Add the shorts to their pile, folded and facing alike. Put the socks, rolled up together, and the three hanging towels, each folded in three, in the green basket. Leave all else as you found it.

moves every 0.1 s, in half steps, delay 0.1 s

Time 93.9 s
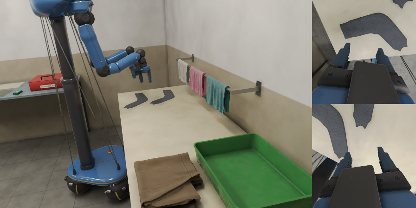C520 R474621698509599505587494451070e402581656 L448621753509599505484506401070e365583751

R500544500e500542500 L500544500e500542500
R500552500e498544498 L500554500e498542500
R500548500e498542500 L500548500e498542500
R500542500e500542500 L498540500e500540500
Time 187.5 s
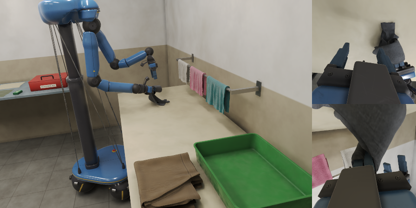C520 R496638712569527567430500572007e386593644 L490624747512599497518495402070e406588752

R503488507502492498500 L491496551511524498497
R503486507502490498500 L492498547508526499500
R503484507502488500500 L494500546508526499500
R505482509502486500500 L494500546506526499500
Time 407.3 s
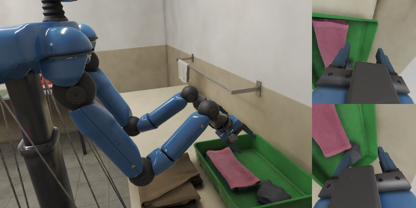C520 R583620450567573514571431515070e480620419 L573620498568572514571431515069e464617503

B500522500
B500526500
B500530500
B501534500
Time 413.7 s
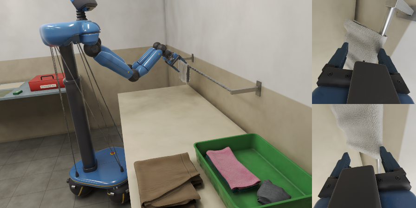C520 R553598724569571514570430515080e455593678 L545598767569571514570430514079e438598752

R509496506 L508496510
R498498498502500498500
hold
hold
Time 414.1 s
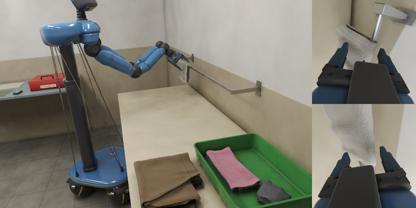C520 R556598726569571514569429514080e455592678 L547597770569571514569429514079e439597752

hold
hold
R502500502 L500502500
R502500500
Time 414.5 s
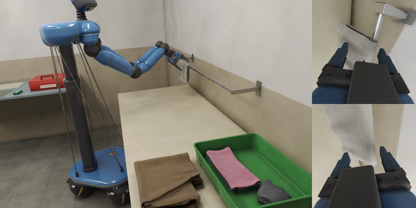C520 R556598726569571514569429514080e455592678 L547598770569571514569429514079e439597752

L500500498
hold
hold
hold
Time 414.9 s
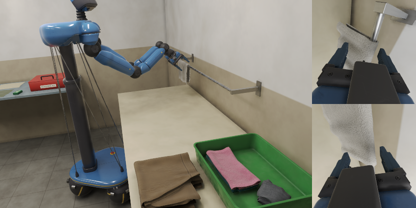C520 R556598726569571514569429514080e456592678 L547598770569571514569429514079e439597752

R510514500500500500505 L508514501500500500505
R518530499500500500509 L518530501500500500510
R520534499 L520534499
R520530499 L520530499
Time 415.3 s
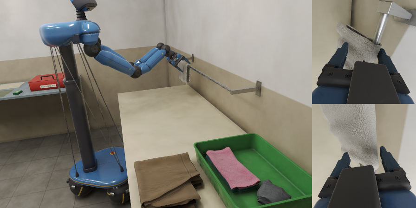C520 R560603725569571514569429514086e456591677 L550603770569571514569429514082e439597752

R520526501 L518524503
R518524503 L516520503
R517522505 L516518503
R517520505 L516516503
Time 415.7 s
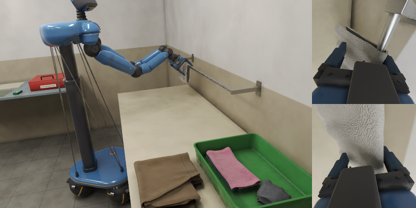C520 R564609726569571514569429514089e458589677 L554608770569571514569429514089e440596752

R516516503 L513514504
R512514502 L508514503
R504512501 L502510500
R498508500 L498506500
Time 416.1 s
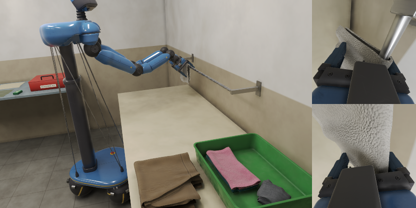C520 R567612727569571514569429514089e459588678 L557611771569571514569429514089e441595753

R494504499 L494506499
R492504499 L492504499
R492502497 L492502499
R492502497 L492502497
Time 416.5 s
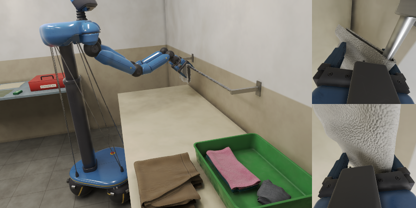C520 R566613726569571514569429514090e458589677 L556612771569571514569429514090e440596753

R492500499 L490500496
R490496498 L488496498
R486492498 L486494498
R482488497 L484492497
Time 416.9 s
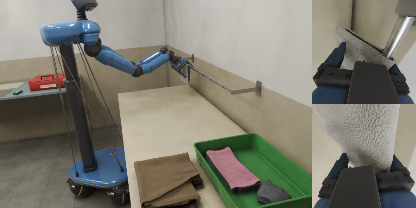C520 R565612726569571514570429514090e458590677 L555611771569571514570430514091e440597752

R480486497 L483490495
R478484496 L481488495
R478486496 L480490497
R480488499 L482490497
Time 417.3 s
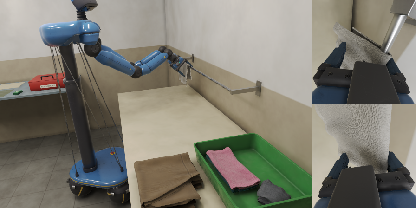C520 R562608725569571514569429514090e456592677 L552608770569571514569429514091e438598752

R480488499 L482492497
R482488499 L482492497
R482490499 L482492497
R482490497 L485492495
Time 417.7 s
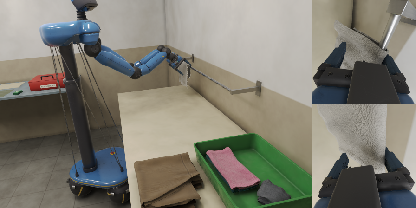C520 R559606725569570514569429514090e455593677 L550606769570571514569429514090e437599752

R484492497 L485492495500498500500
R486492498 L486492498
R488492498 L486492498
R488494498 L486492498
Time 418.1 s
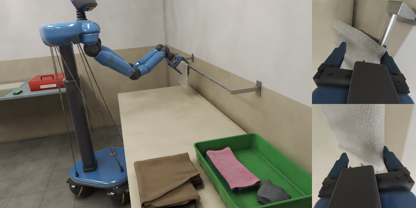C520 R556604724570570514569429514090e454595676 L547604769570570514569429515090e436600752

R490496498
hold
hold
hold
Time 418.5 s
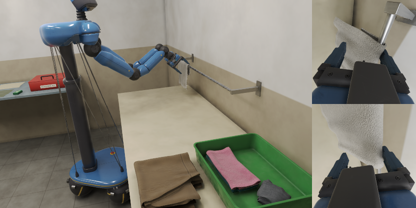C520 R556603724570570514569429514090e454595676 L547603769570570514569429515090e436600751

hold
hold
hold
hold
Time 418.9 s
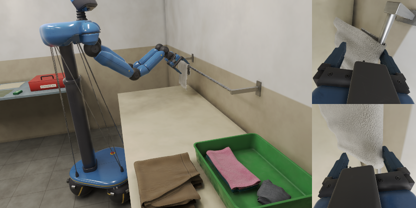C520 R556603724570570514569429514090e454595676 L547603769570570514569429515090e436600751

hold
hold
hold
hold
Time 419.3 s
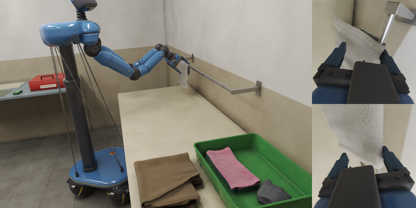C520 R556603724570570514569429514090e454595676 L547603769570570514569429515090e436600751

hold
hold
hold
hold
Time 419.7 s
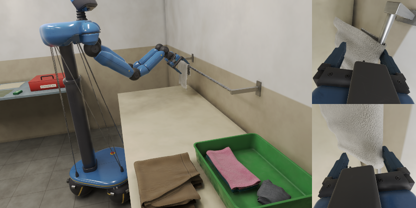C520 R556603724570570514569429514090e454595676 L547603769570570514569429515090e436600751

hold
hold
hold
hold
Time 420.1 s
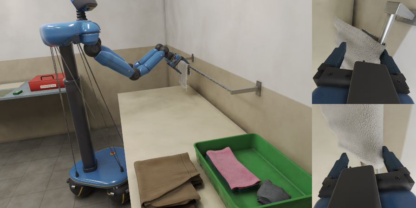C520 R556603724570570514569429514090e454595676 L547603769570570514569429515090e436600751

hold
hold
hold
hold
